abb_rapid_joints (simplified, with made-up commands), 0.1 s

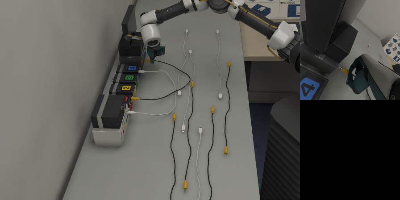R joints -32 130 60 -75 76 -70, 457 -629 891, 3 -2 -100, -54 -84 0, 0, tips 16 40 107, 19 53 109, 7 45 63, -10 43 56, -22 42 51. Torso joints 193. Base. Camera 966 748 1815, -26 -75 -62, -92 38 -8
MoveAbsJ [-32.0,129.7,59.5,-75.3,76.5,-69.7], v10, fine, tool0;
g_MoveTo 0.0;
Set_thumb [16.3,39.7,107.2];
Set_index [18.8,52.5,109.0];
Set_middle [6.8,44.6,63.4];
Set_ring [-10.2,42.9,56.3];
Set_little [-22.4,42.2,50.9];
Set_torso [192.8];
Set_base [0.0,0.0,0.0];

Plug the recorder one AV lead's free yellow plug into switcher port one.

MoveAbsJ [-33.0,130.1,58.2,-74.3,76.1,-70.5], v60, fine, tool0;
Set_thumb [23.3,69.0,81.1];
Set_index [27.0,24.0,80.9];
Set_middle [6.7,44.6,63.8];
Set_ring [-10.3,42.6,56.7];
Set_little [-22.1,42.3,50.7];
